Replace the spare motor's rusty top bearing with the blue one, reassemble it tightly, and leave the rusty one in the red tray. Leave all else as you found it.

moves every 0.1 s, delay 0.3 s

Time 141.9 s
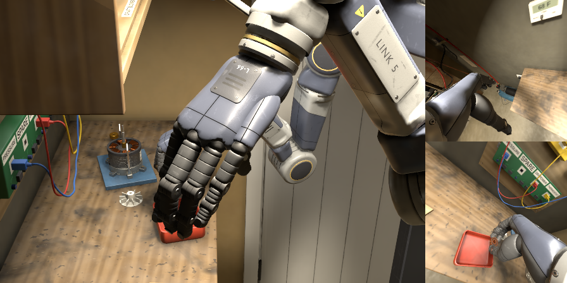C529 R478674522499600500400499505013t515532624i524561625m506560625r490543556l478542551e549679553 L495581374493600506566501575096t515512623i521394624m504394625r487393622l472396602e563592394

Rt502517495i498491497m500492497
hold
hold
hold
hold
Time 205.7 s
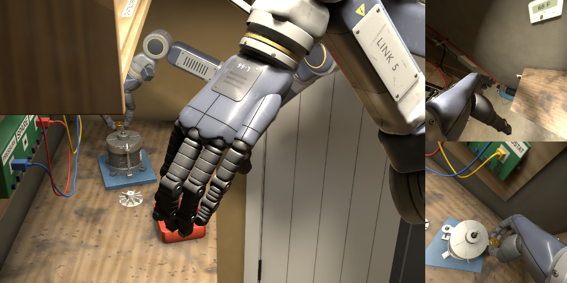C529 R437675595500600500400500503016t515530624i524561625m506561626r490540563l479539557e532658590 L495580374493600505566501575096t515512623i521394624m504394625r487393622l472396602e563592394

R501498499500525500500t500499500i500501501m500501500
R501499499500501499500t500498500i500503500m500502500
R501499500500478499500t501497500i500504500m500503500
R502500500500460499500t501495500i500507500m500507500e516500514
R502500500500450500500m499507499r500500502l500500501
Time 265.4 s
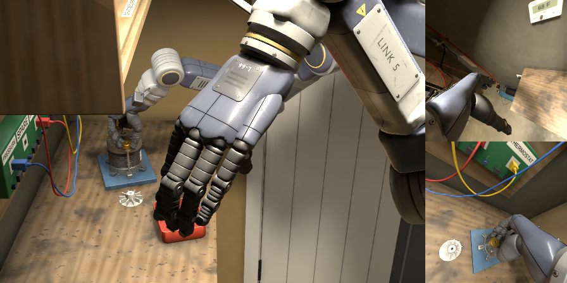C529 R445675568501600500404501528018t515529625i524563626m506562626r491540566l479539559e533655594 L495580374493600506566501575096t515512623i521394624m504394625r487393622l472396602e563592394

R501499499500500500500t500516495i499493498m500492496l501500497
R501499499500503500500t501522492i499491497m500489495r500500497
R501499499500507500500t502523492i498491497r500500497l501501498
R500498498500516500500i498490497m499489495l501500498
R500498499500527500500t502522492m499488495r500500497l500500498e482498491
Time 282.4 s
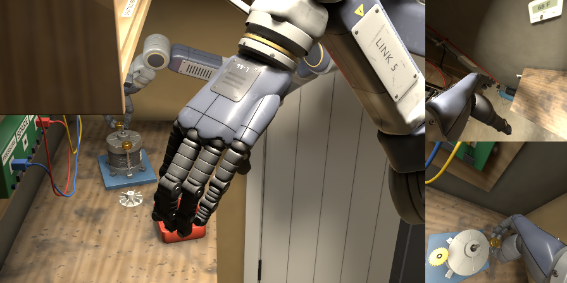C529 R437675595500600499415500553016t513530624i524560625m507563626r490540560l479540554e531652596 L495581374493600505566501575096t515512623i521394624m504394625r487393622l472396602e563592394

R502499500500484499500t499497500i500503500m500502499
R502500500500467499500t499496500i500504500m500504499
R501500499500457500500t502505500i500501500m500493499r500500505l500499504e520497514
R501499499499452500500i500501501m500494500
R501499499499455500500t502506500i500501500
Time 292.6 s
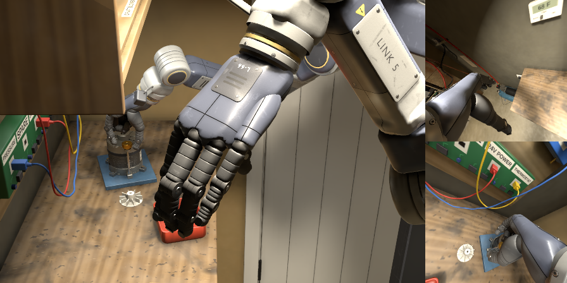C529 R447669553496600501406496533025t515520624i515577625m506543574r490540566l479539559e527654591 L495580374493600506566501575096t515512623i521394624m504394625r487393622l472396602e563592394

R502524498t500508499i500493499m500500499r500501500l500501500
R501513500t499498501i499502501m500500501r500500501l500500501
Rt500498501
hold
Rt500498500
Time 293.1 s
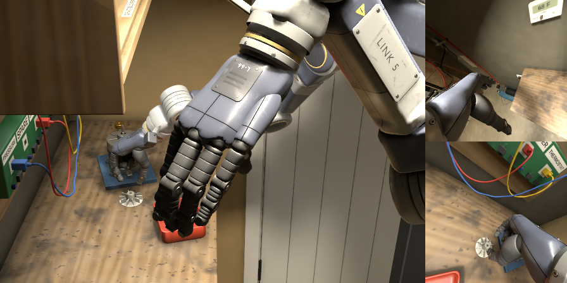C529 R448688547495600501404495527018t515524624i515570625m506543573r490540565l478539559e536663586 L495580374493600506566501575096t515512623i521394624m504394625r487393622l472396602e563592394

hold
R501503500
R501509501
R501513501
R501514501
R501511500
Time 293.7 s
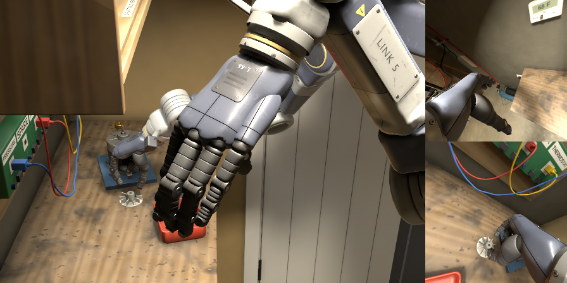C529 R448691547495600501404495527021t515521624i515572626m506543574r490540566l478539560e537664585 L495580374493600506566501575096t515512623i521394624m504394625r487393622l472396602e563592394

R501507500
R501503500t500506500i500493500
hold
R501500500i500493500
Rt500505500i501493500
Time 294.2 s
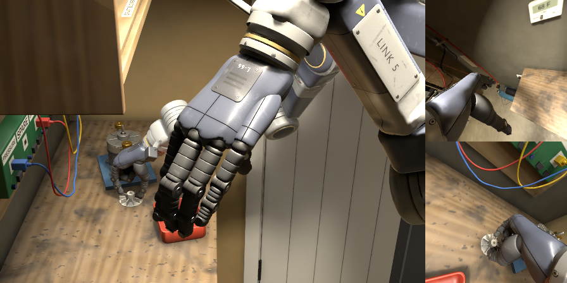C529 R448697548495600501404495527021t515521624i515572626m506543574r490540566l478539560e539666584 L495580374493600506566501575096t515512623i521394624m504394625r487393622l472396602e563592394

Rt500504500i501493500
Rt500505500i501492500
Rt500505500i501491499
Rt500506500
Rt500507500i500496499
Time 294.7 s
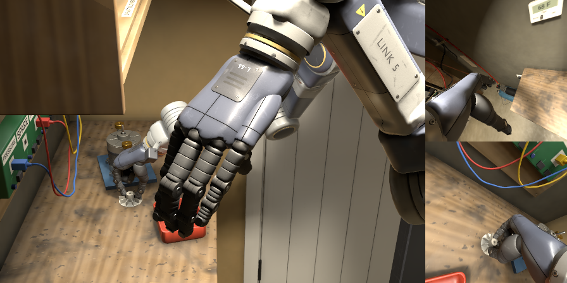C529 R448697548495600501404495527010t515528625i515563626m506543574r490540566l478539560e540666584 L495580374493600506566501575096t515512623i521394624m504394625r487393622l472396602e563592394

Rt500509499
Rt500510499
Rt501511499
Rt500506498i501493498
R501501501t501511496i502486496m500500499r500500499l501500499
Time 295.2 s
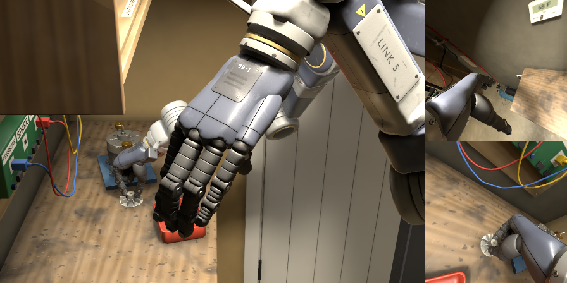C529 R448697547495600501404495527007t515530626i515560627m506543574r490540566l478539560e539666584 L495580374493600506566501575096t515512623i521394624m504394625r487393622l472396602e563592394

Rt501515495i503481494m500500497r500500497l501500497
R501496501t502519494i504479493
R501488500m500500497r500500497
R501473500i503481493m500500497r500500497l501501497e487490507
R501457501t502517495i501484494m500500497e479483511
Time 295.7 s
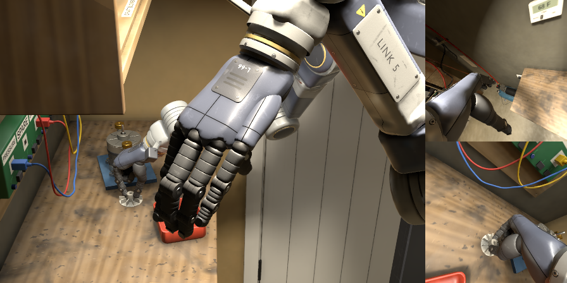C529 R448697548495600501404495527004t515532625i515560627m506544572r490540564l479539558e539666584 L495581374493600506566501575096t515512623i521394624m504394625r487393622l472396602e563592394

R501447502t501513496i500488496m500500497r500500497e474479511
R501444502t502511497i502490497m500500497r500500497l500500498e472477509
R499447509t502513496i502488496m500500497l500500498e475476510
R496453522t502515496i502487496m500500497r500501498e483476513
R493465536t501513496i501488496m500500497l500501498e495481516
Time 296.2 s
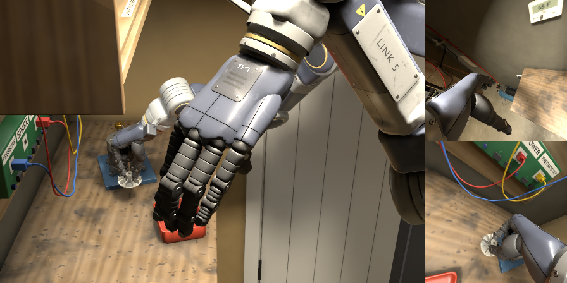C529 R448677548495600501404495527005t514532625i515559627m506544568r490540560l479540554e529657589 L495580374493600506566501575096t515512623i521394624m504394625r487393622l472396602e563592394

R491480548t501511497i501489497m500501498l500501499e507487516
R490491553i502489497r499502499e513493515
R489497553e513495513
R491502543t501513497i502488496e511497509
R495507527t502515496i502486495
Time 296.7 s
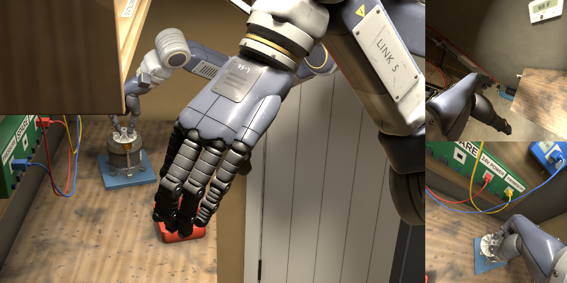C529 R445659562495600501404495527005t515532625i515559627m506544564r491541558l479541552e527649596 L495580374493600506566501575096t515512623i521394624m504394625r487393622l472396602e563592394

R499508512t502516496i502485495r500501499l500501500
Rt501511497i501489497m500500499
Rm500499500
Rt501511497i502489497m500500501r500499501l500500501
hold
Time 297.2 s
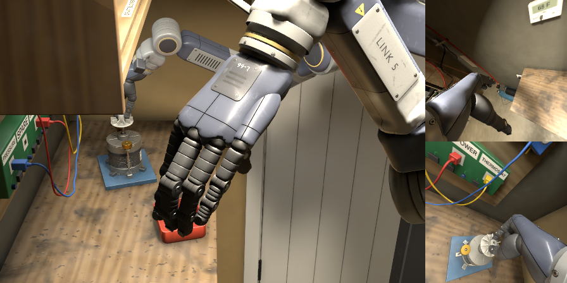C529 R441661581495600501404495527005t515532626i515559627m506545564r490543557l479541552e533649600 L495580375493600505566501575096t515512623i521394624m504394625r487393622l472396602e563592394

hold
hold
R502500500
R502500501
R501501501
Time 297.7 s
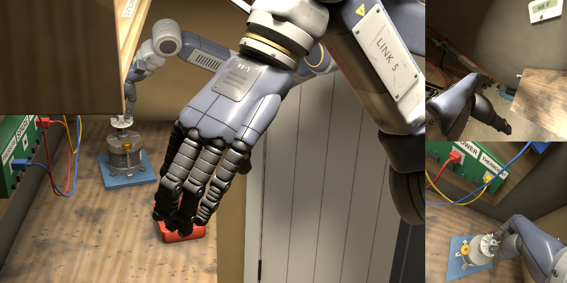C529 R441661582495600501404495527005t515532625i516560627m506545565r490542558l478542552e533649600 L495580374493600506566501575096t515512623i521394624m504394625r487393622l472396602e563592394

R501502500
R501504499
R501504500
R502505500
R502505500
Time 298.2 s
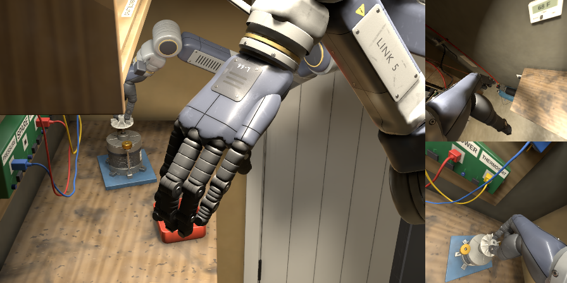C529 R441662582495600501404495527005t515532625i516560627m506545565r490542558l478542553e534650599 L495580374493600506566501575096t515512623i521394624m504394625r487393622l472396602e563592394

R501504500
R501505500
R501505499
R501505499
R502503500
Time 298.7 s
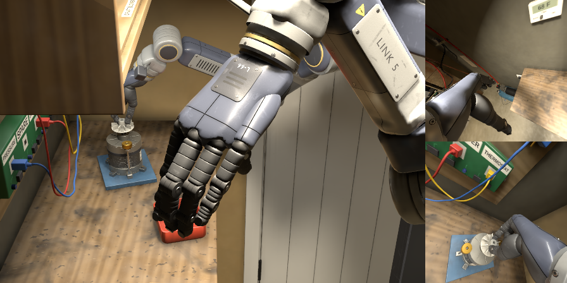C529 R441665582495600501404495527005t515532625i516560627m506545565r490542558l478542553e534651599 L495580374493600506566501575096t515512623i521394624m504394625r487393622l472396602e563592394

hold
hold
hold
hold
R501500500t502512497i502488496
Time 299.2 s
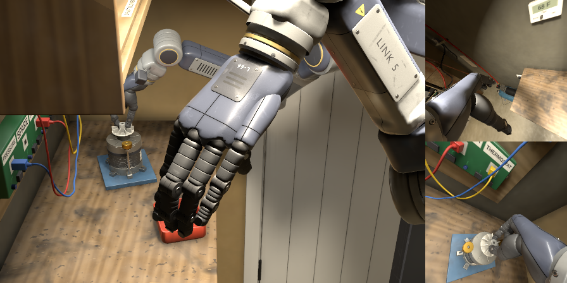C529 R441667582495600501404495527005t515532625i516560627m506545565r490542558l478542553e535653598 L495580374493600506566501575096t515512623i521394624m504394625r487393622l472396602e563592394

hold
Rm500500499r500501499l501500499
Rt501513496i501487496
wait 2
R501500500r500500499
R501501500t502516495i503484494
R501505500t503522493i504478492
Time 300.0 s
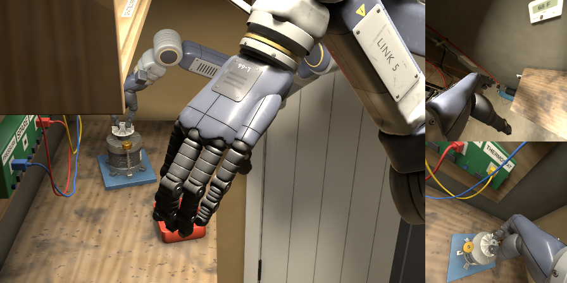C529 R441667582495600501404495527005t515532625i515560627m507545564r490543557l479542552e535653598 L495580374493600506566501575096t515512623i521394624m504394625r487393622l472396602e563592394

R501509500t503524491i504476490m500500499
R501512499t503527490i504473489
R501515499t503530488i503470486
R501517499t504532486i502468484
R500518500l500500499
R500519501
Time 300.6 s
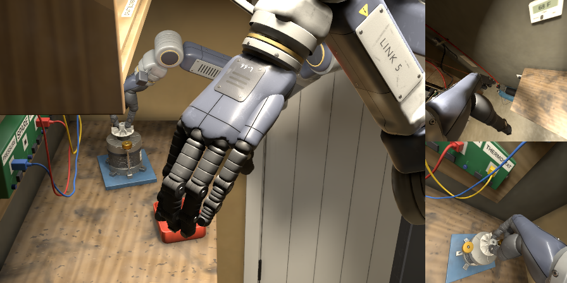C529 R441667582494600501404493527004t515533625i520559627m507545563r490543556l479542551e536653597 L496580374492600506566501575096t515512623i521394624m504394625r487393622l472396602e563592394

R501518502500500497500
hold
hold
hold
R501512502
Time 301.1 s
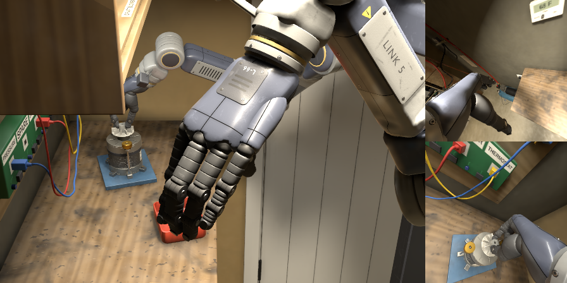C529 R441668581493600502404493527003t511533625i516559627m507545563r490543556l478542551e536654597 L496581373492600506566501575096t515512623i521394624m504394625r487393622l472396602e563592394

R501506502e500498502
R501502502e499497503
R502499502e499497502
R502498501
R502497501
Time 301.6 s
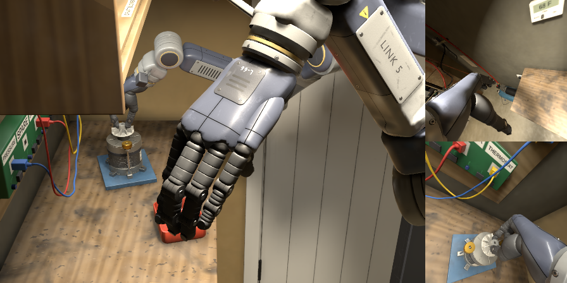C529 R441668581494600501404494527003t511533625i516559627m507545563r490543556l478542551e535653597 L496581374493600506566501575096t515512623i521394624m504394625r487393622l472396602e563592394

hold
hold
hold
R502497500t503517495i503483494
Rt499500500i500499500
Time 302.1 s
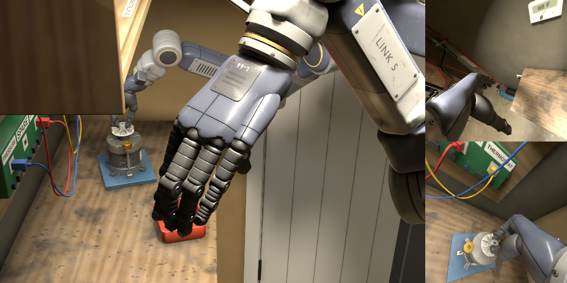C529 R441667582495600501404495527004t512533625i516559627m507545563r490543556l478542551e535652598 L495580374493600506566501575096t515512623i521394624m504394625r487393622l472396602e563592394

R501496500t500498500i500502500
Rt500497500i499503500
R501497499t500497499i499503499
R502496499t502494499i499508499m500500502r500499502l500499501
R502491500t502493500i499510499m500500504r500499504l500498505
R502485500500500501500t502500500i499502499m500499504l500499504
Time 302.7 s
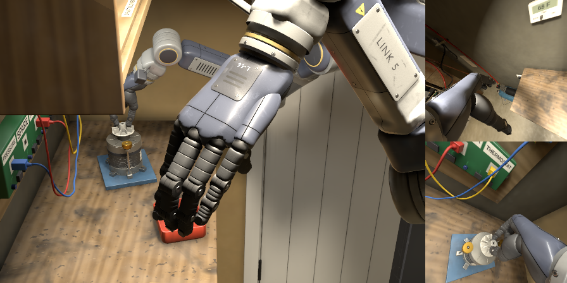C529 R441666582495600501404495527008t512530625i516561627m507545563r490543556l478542551e535652598 L495580374493600505566501575096t515512623i521394624m504394625r487393622l472396602e563592394

R508477497501500503500t502494500i500506500m500499507r500499507l501498504
R517472495502500507500t502487500i500513500m500498505r500499505l501499504
R527479493503501511500t501479500i500521500m500499504r500499505l501499504e522511501
R534490491504501514500m500500504e535525492
R536496490504500516500e540540474
